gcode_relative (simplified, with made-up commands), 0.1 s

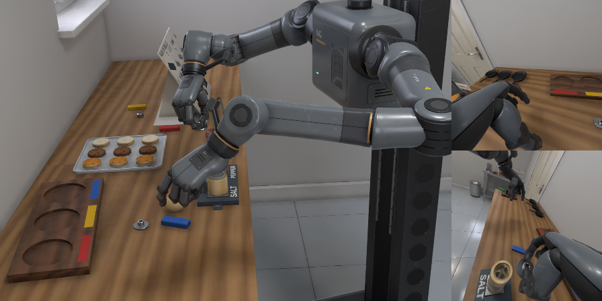R 487 -11 1049, -16 12 -98, 73 69 -4, 4, tips 17 31 108, 25 58 109, 6 45 64, -13 42 58. L 599 338 1045, 13 -40 -91, -91 -41 5, 44, tips 17 -5 124, 27 -87 125, 6 -43 75, -13 -40 66. Base. Camera 751 1387 1610, -21 -89 -41, -97 25 -6

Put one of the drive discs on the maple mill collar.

T1 G91 G1 X-0.3 Y2.0 Z-2.0 A0.0 B0.0 C0.0 S0.0
